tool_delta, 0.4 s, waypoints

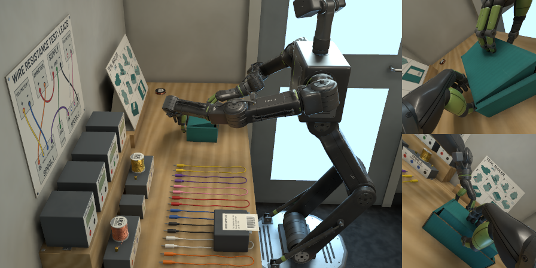R 69 956 1725, -40 92 -2, -91 -40 -8, 41, tips 13 22 124, 21 77 125, 4 79 126, -13 77 122, -27 79 109. L -73 1003 1690, 11 99 13, -8 14 -99, 35, tips 15 -22 124, 22 -72 126, 4 -72 125, -13 -72 122, -28 -74 109. Base. Camera 1051, 0 53 85, 100 0 0

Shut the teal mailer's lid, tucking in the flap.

R503483507507500500501t502496500i500499500m500496499r500500500l500500500 L501501500500500500499t500500500i499500499r501500500l501500500 B500500500
